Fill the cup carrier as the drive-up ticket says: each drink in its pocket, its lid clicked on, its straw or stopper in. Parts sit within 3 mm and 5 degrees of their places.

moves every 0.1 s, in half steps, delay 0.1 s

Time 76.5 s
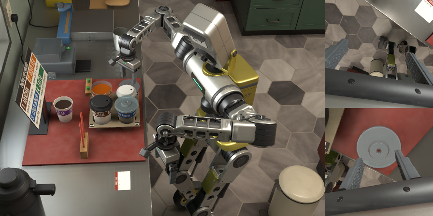C544 R470853655500600500424500565059e510801715 L511806488500600500460500592110e583753483

R500508500
hold
hold
R500514498
R500528498
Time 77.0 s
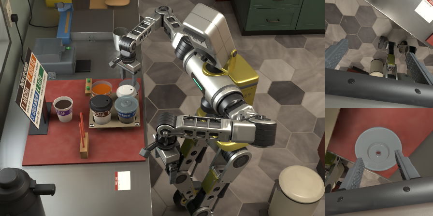C544 R470855655500600501424500565059e510801715 L511806488500600500460500592110e583753483

R500530500500500498500e502506502
R500524500
R500514500
hold
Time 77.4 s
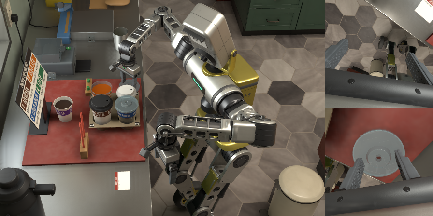C544 R470860655501600500424500565059e510802715 L511806488500600500460500592110e583753483

hold
R500500500500500500481
hold
hold
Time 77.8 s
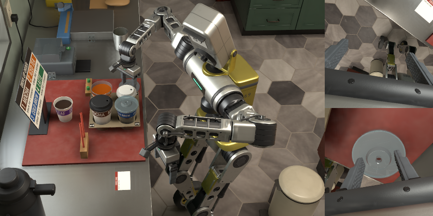C544 R470861655501600500424500565044e510802715 L511806488500600500460500592110e583753483

hold
R500500500500500500494
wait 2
R500486500
R500466498
R493440497
